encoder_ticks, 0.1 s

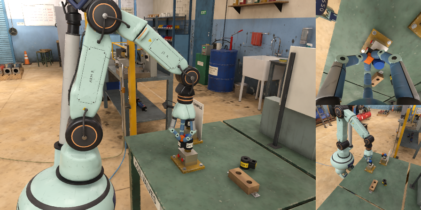R joints 5 -2 123 1 52 -7, 328 -31 980, -5 0 -100, 100 2 -5, 14, tips 0 -11 143, 16 7 145, -16 6 145. Torso joints 219. Base. Camera -68 -769 1410, 35 88 -33, 93 -36 1
2106,2025,3446,2054,2637,1974,14,0,-11,143,16,7,145,-16,6,145,219,0,0,2048

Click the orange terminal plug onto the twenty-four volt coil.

2105,2023,3446,2054,2638,1974,0,0,-7,140,7,3,140,-7,3,140,220,0,0,2048
